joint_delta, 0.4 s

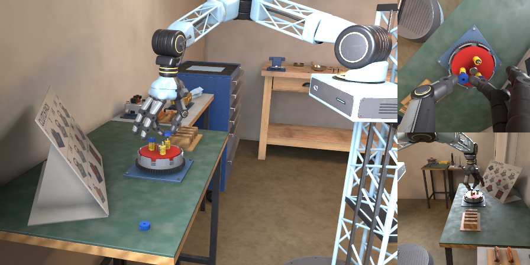R joints 51 73 76 111 101 -71 -155, 681 -9 987, 2 0 -100, 86 51 1, 21, tips 0 -24 176, 30 100 174, 0 20 178, -30 101 173. Torso joints 630. Base. Camera 664 1191 1353, -7 -95 -30, -100 6 3

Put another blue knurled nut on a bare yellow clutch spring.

R502500499499500501500485t500505499i500501499m500493498r500500500 B500500500
